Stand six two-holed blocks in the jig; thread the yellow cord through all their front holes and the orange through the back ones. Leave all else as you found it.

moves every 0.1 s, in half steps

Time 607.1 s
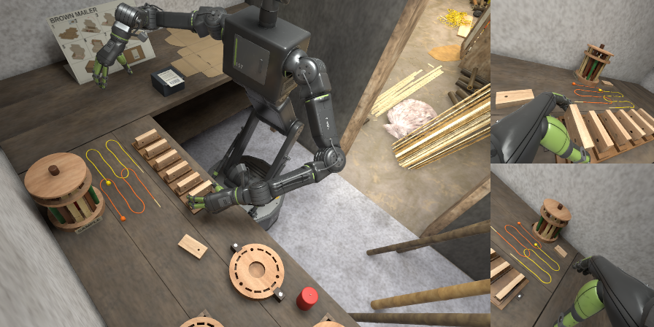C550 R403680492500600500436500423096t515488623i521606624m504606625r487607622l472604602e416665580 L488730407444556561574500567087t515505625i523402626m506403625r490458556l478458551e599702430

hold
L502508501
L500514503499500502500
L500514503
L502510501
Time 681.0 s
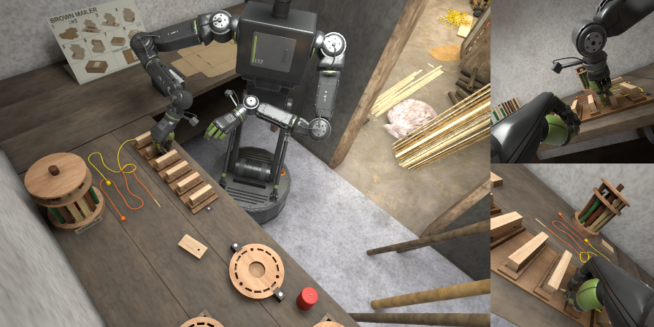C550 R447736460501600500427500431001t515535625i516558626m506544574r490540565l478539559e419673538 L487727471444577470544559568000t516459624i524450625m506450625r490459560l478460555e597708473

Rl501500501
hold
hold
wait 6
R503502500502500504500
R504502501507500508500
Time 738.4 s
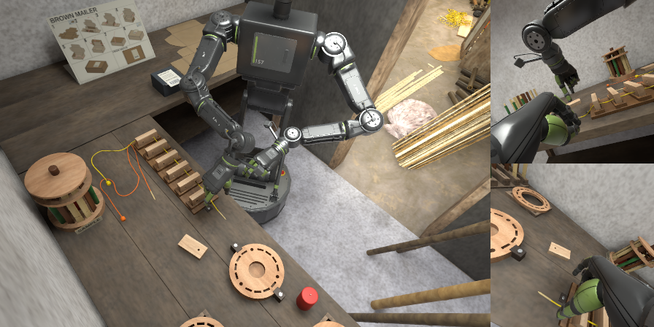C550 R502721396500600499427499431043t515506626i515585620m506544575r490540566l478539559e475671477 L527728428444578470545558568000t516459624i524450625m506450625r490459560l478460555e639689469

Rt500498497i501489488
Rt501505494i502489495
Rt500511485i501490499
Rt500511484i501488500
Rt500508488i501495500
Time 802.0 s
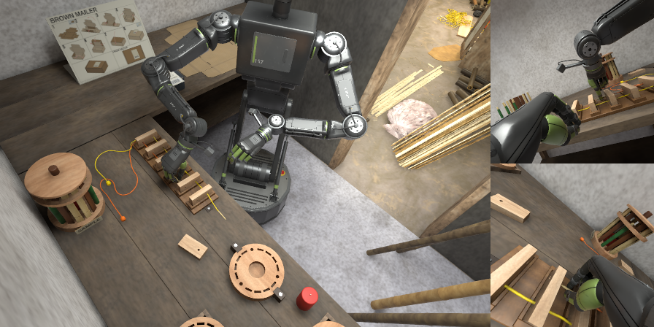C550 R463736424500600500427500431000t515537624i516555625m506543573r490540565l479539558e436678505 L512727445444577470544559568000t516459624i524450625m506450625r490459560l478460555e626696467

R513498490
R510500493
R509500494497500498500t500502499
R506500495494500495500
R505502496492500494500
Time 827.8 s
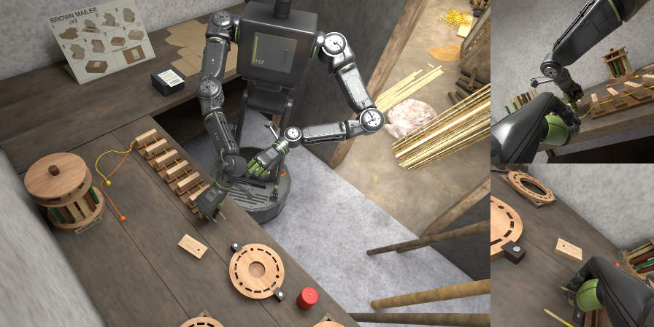C550 R498739386502600499427500432000t514536624i517552626m506543573r490540565l479539558e491675476 L527727429444577470544558568000t516459624i524450625m506450625r490459560l478460555e639688469

R511520488
R505514496
R502506504
Re513496500
hold
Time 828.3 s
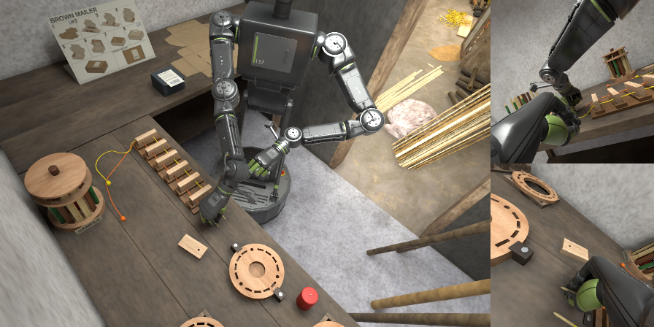C550 R500742384502600498427500432000t514536624i517552626m506543573r490540565l479539558e503675476 L527727429444577470544558568000t516459624i524450625m506450625r490459560l478460555e639688469

hold
hold
Rt501502500i500501500 L513498500t501500500i500499500m500499501
R498498503t500501500e509494502 L528494496t500518504i503482504m501481505r500500502l500500502
Rt500498500i500502501e500496500 L538490493t500540503i502459503m501457504r499500503l501502503
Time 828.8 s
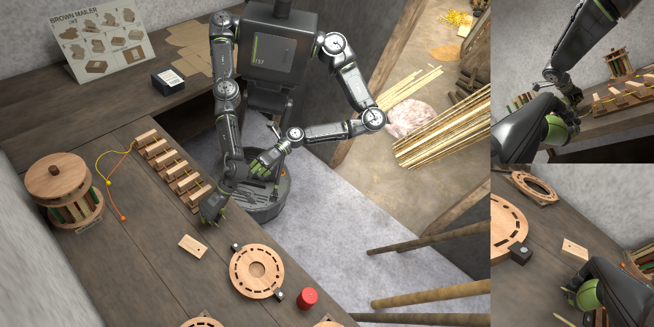C550 R500742384502600498427500432000t514535625i517551625m506543573r490540565l479539558e504674476 L530727428444577470544558568002t516462625i524445627m506446627r490459561l478460555e642687470

R499494504t500497500i499505501 L540490493t500550498i502452498m500449499r499500504l501502503
R496482505500498500500t500493500i498512501 L540490493t500536495i499466495r500500502l501501503
R498468506501496498500t501481499i498525500m500500501r500500501l500500501 L540492493i498481495m499483496r500500502
R494454511500494500500t501472500i499532500e430490497 L539492494t499506498i498490497
R496440515500494500500t501466500i500537498m500500501e432486501 L540492493l500499501
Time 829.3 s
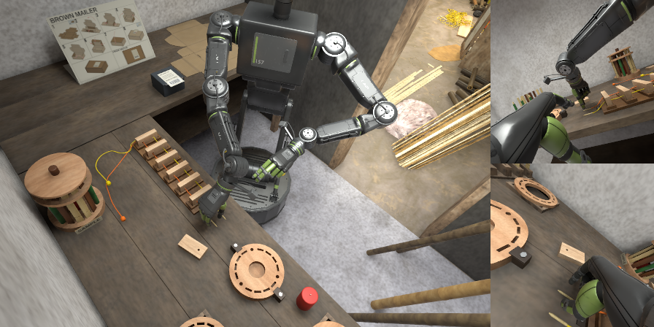C550 R500736384502600498429500430027t515516625i515573627m506543573r490540566l479539559e491673475 L542724426444577470544558568096t515512623i524399626m506394626r490459565l479462559e651682474

R492426524500492500500t500478500i500526498m500500501e420472503 L538492493r500501501
R495418536500490500500 L530494497
R491426556502490501500 L516496499
R488440576503490500500
R487456588503490500500
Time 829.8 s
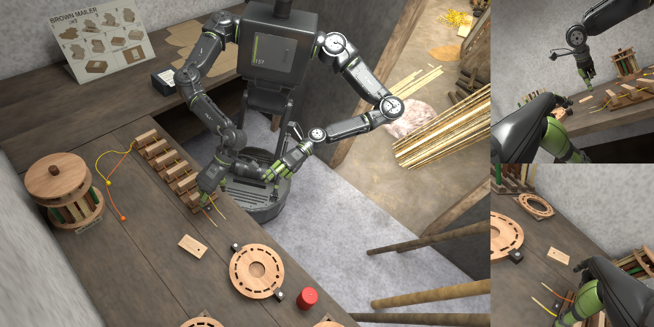C550 R497716396501600498435499424062t515494625i515599625m506543574r490540566l479539559e467666479 L549722424444577470544558568096t515512623i524396625m506394625r490460566l479461560e656679478

R488468593503490500500
R488476596503490500500e424486541
R488478596503490500500
R490478597503490500500
R491478596503490500500
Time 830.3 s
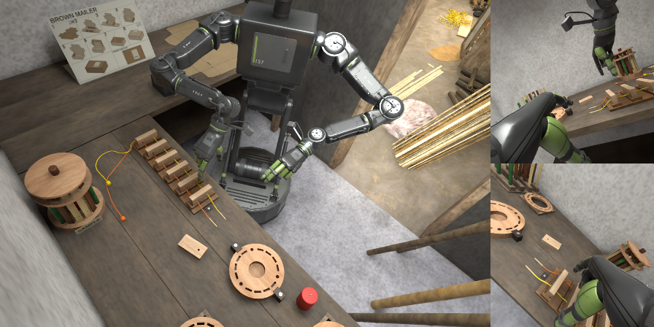C550 R493708421501600498442499419062t515494625i515599625m506543574r490540566l479539559e446664490 L548722424444577470544558568096t515512623i524396625m506394625r490460566l479461560e656679478

R490480587503490500500
R491482578504492501500
R494488558504494501500 L499502502
R497494538502496501500e484488515
R501498518
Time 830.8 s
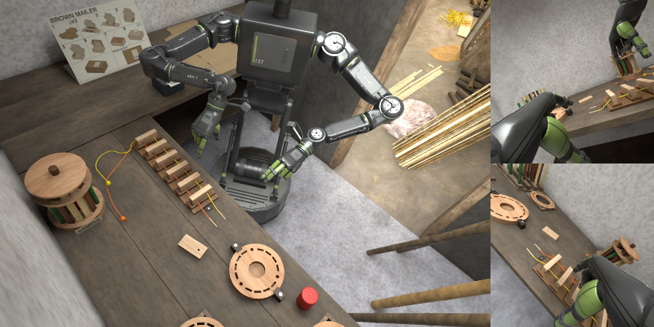C550 R491703439500600500447500415062t515494625i515599625m506543574r490540566l479539559e437662499 L548722424444577470544558568096t515512623i524396625m506394625r490460566l479461560e656679477

R501500506
hold
hold
R500502503
hold
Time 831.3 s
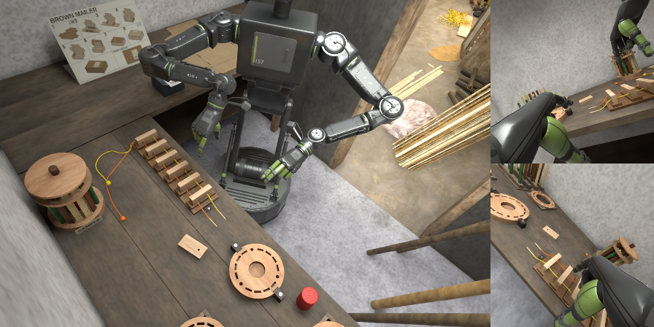C550 R491703440500600500447500415062t515494625i515599625m506543574r490540566l479539559e437662499 L548722424444577470544558568096t515512623i524396625m506394625r490460566l479461560e656679477

R500502503
hold
hold
hold
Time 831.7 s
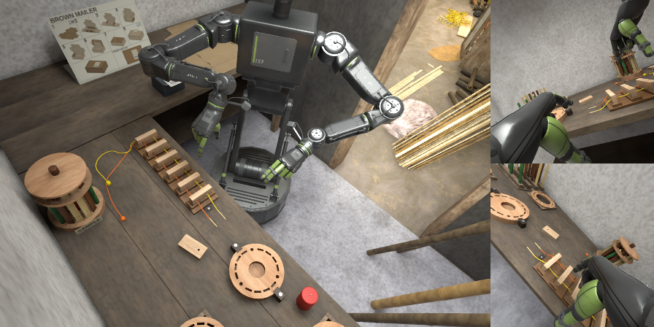C550 R491703440500600500447500415062t515494625i515599625m506543574r490540566l479539559e437662499 L548722424444577470544558568096t515512623i524396625m506394625r490460566l479461560e656679477

R500502503
hold
hold
hold
hold
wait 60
done
